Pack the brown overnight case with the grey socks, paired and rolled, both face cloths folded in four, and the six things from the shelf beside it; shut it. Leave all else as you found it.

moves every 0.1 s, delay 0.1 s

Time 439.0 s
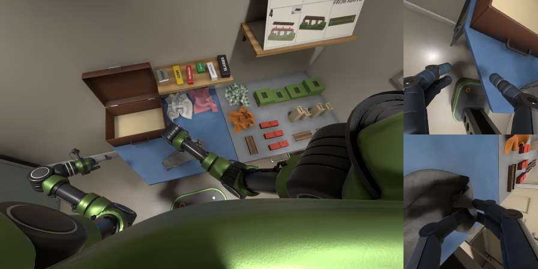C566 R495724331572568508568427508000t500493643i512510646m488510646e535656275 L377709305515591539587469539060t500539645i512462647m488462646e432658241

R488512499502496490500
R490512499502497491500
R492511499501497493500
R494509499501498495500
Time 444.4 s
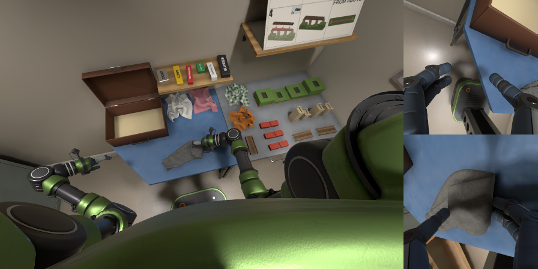C566 R497730331450586501586550497066t500458646i512541646m488541647e554658251 L376709305515591539587469539060t500539645i512462647m488462646e431658241

hold
R500500499t500503500i500497500m500497500
R500501499t500504500
R500502499t500508499i500494499m500494499
R501503500t500511498i500491499m500491499
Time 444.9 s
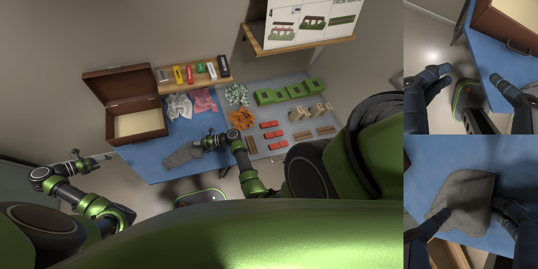C566 R497730331450586501586550497062t500460646i512539646m488539647e554658251 L376709305515591539587469539060t500539645i512462647m488462646e431658241

R501503500t500511498i500491499m500491499
Rt500509499i500491500m500491500
R500502499t500508499i500492499m500492499
R500502499501500500500t500507499i500493499m500493499
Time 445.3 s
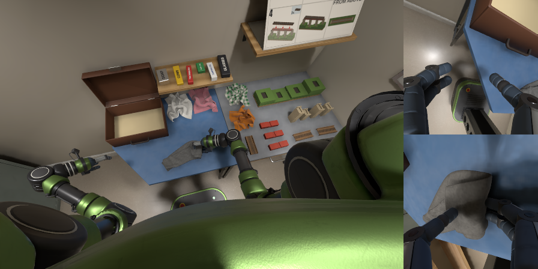C566 R497731331450586501586550497040t500472644i512529646m488529646e554658252 L376709305515591539587469539060t500539645i512462647m488462646e431658241

Rt500507499i500493499m500493499
R500501500i500494500
R501501500t500505500i500495500m500495500
R501501500t500504500i500495500m500495500
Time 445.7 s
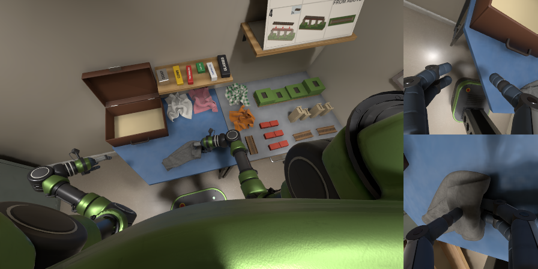C566 R497732332450586502586550497026t500479643i512522645m488522645e554658252 L376709305515591539587469539060t500539645i512462647m488462646e431658241

R501501499500501499500t500504500i500496500m500495500
Rt500504500i500496500m500496500
Rt500504500i500496500m500496500
Rt500502500i500498500m500498500
